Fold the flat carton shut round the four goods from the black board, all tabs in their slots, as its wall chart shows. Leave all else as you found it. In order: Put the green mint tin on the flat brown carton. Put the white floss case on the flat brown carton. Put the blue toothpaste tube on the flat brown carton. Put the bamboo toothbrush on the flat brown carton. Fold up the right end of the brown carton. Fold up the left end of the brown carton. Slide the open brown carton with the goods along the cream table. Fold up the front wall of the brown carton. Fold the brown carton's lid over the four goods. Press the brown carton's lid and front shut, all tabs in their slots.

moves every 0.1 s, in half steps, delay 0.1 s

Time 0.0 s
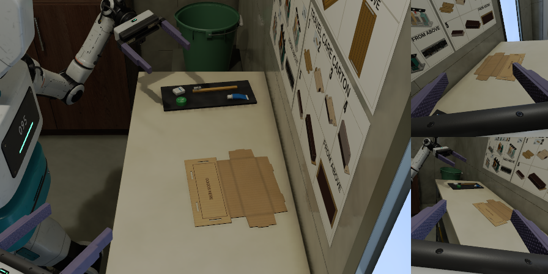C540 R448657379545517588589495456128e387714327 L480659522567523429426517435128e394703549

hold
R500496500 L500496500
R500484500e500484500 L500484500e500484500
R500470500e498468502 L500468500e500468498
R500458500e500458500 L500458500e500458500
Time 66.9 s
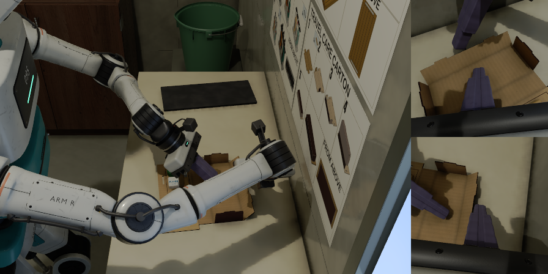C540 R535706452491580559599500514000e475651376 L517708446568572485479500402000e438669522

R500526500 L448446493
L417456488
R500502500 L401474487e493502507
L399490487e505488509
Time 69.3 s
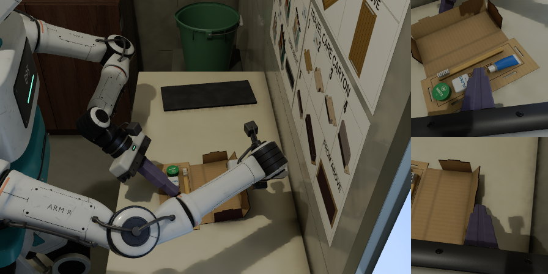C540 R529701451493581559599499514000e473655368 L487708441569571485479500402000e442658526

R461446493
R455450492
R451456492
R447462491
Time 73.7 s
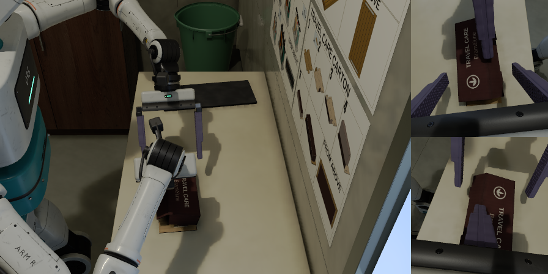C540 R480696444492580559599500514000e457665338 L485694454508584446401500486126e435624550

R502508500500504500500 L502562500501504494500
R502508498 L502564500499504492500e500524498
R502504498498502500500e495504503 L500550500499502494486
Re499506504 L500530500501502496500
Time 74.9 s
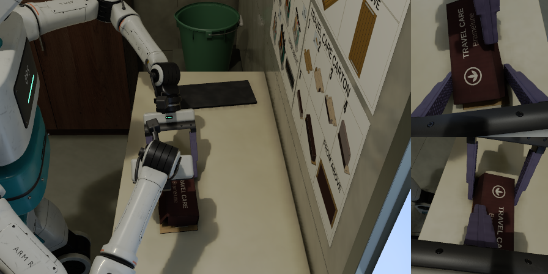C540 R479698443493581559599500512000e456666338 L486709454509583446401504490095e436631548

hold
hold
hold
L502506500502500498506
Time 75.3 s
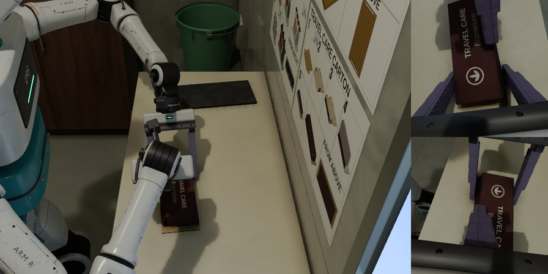C540 R479698443493581558599500512000e456666338 L486709454510583446401504489088e436631548

hold
L502506500500500498500
hold
hold
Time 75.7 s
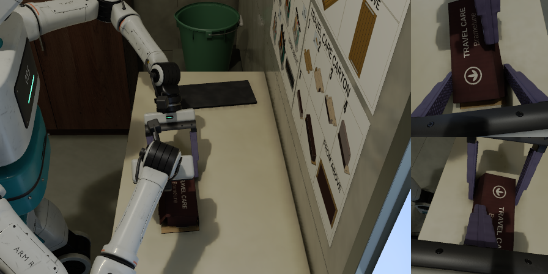C540 R479698443493581558599500512000e456666338 L486709454510583446401505489095e436631548

hold
hold
R498502500 L502502500501500504500
R498506500 L504496501500500510490
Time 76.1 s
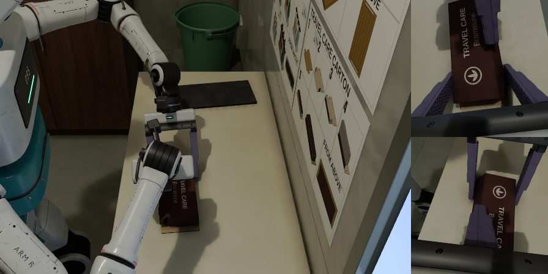C540 R479698443493581559599500512000e456666338 L486709454508584446401503490095e436631548

R498506500 L504492501
hold
hold
hold
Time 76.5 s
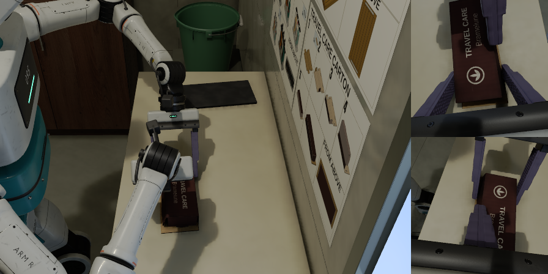C540 R479698443493581558599500512000e455666338 L487708454506584446401500489086e437631547

L498500498500500500497
L500500498500500500494
L498502500
hold
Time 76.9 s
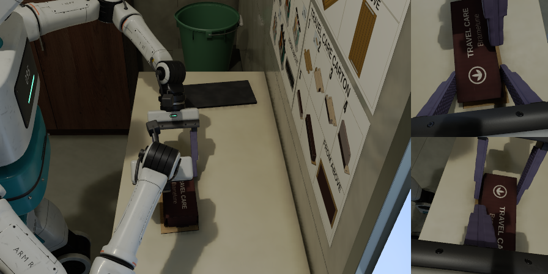C540 R479699443493581558599500512000e455666338 L487708454506584446401500489081e437631547

R502508500
R502514500 L498502500500500500494
R502516500
hold
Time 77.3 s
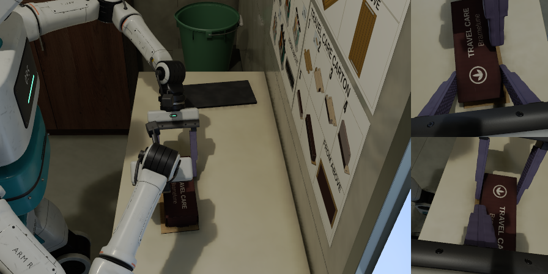C540 R479699443493580559599500512000e455666337 L487708455507584446401500488078e437631547

R502516500 L496500497500502500490
hold
R504514499
R504514499
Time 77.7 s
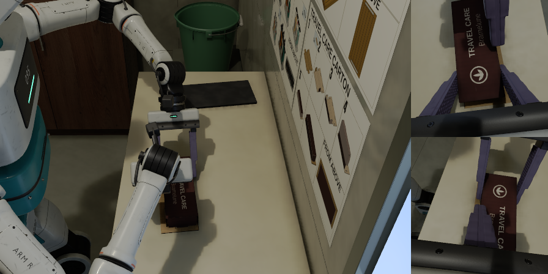C540 R478700443493580559599500512000e455667337 L487708455507584446401501488075e437631547

R504516499 L496496497500502502492
hold
R504508499 L497496495500502502525
R504494499
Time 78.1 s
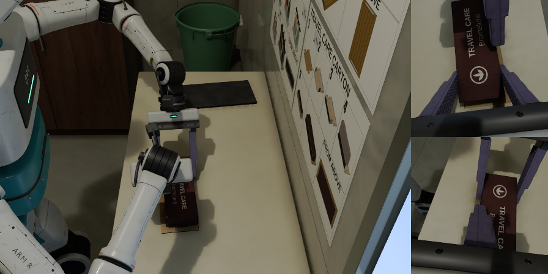C540 R478700443493580559599500512000e455667337 L487708455507584446401500488075e437631547

R504488499
R502490500
R498496502
hold
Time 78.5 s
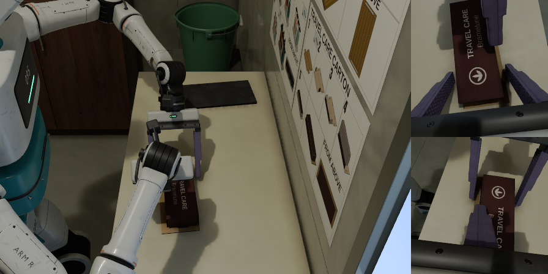C540 R479698443493581558599500512000e456666338 L487708454506584446401500489100e437631547

R500500500
hold
hold
hold
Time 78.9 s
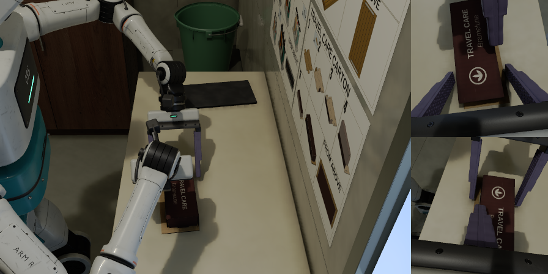C540 R479698443493581558599500512000e456666338 L487708454506584446401500489100e437631547

hold
R498498500
hold
hold
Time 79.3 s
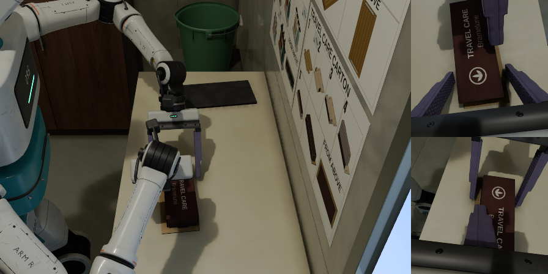C540 R479698443493581558599500512000e456666338 L487708454506584446401500489100e437631547

hold
R499474492500500500540 L498470502500500498510
R502446476500500500540 L497436504
R507440450500500500540 L491418517500500500500
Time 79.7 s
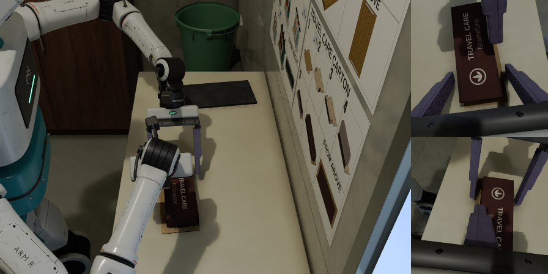C540 R479692441493581558599500511004e456663336 L486701455507584446401501489104e436628548

R510448429500500500540 L482416531
R510458419500500500539 L472426546e457462537
R510466419 L466440557
R508474430 L468458557
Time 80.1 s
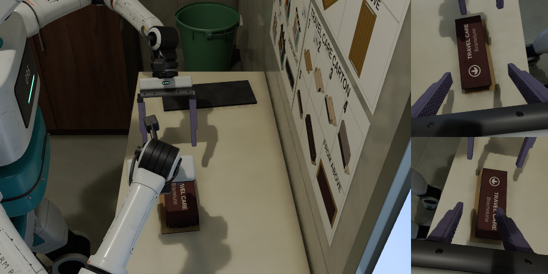C540 R481682423494581559599500511064e451655323 L481684464507584446401501489110e426620557

R508482444 L473472548
R505490468 L483484526
L495496507
hold
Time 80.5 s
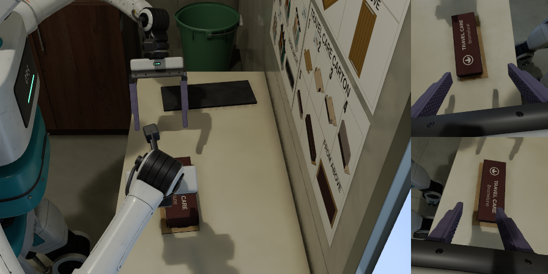C540 R482679416493581559599500511064e447651318 L477680471506584446401501489110e420619561

hold
hold
hold
hold
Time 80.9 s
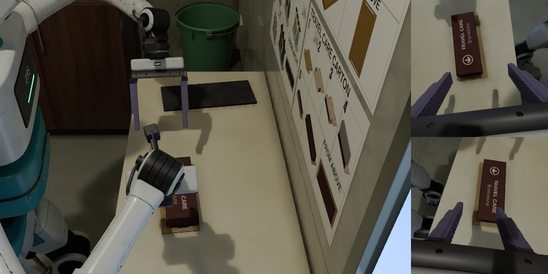C540 R482679416493581558599500511064e447652319 L477680471506584446401500489110e420619561

hold
hold
hold
hold
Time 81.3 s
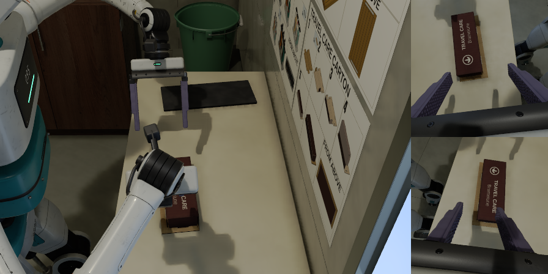C540 R482679416493581558599500511064e447652319 L477680471506584446401500489110e420619561

hold
hold
hold
hold
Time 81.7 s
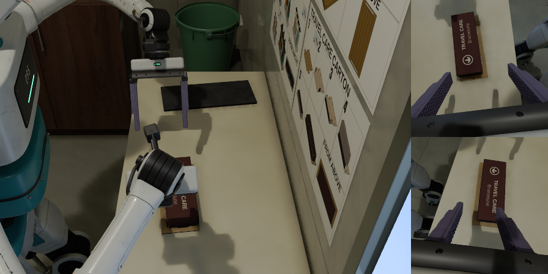C540 R482679416493581558599500511064e447652319 L477680471506584446401500489110e420619561

hold
hold
hold
hold
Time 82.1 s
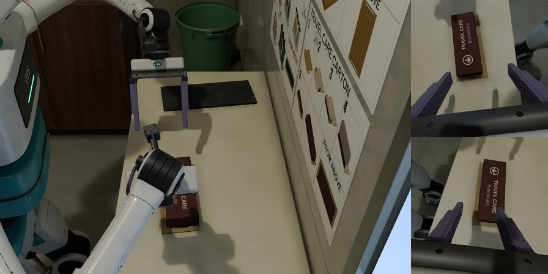C540 R482679416493581558599500511064e447652319 L477680471506584446401500489110e420619561

done
